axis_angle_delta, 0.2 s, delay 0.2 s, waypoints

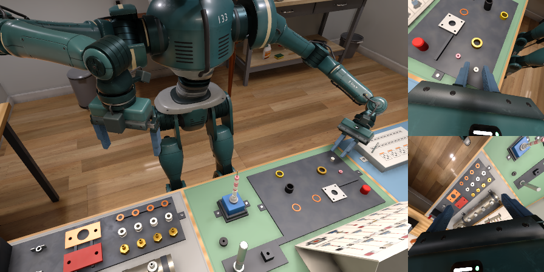R 399 -273 1142, 0 -1 -100, 50 86 -1, 110. L 388 448 852, 20 -68 -71, -97 -26 -2, 30. Base. Camera 829 -256 1539, -69 25 -68, 34 94 0

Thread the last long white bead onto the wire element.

right position: 0.0 0.0 0.0
left position: -0.1 -0.5 -0.9; rotation: -0.26 0.47 -0.85 0.4; gripper: 2.2
base: 0.0 0.0 0.0
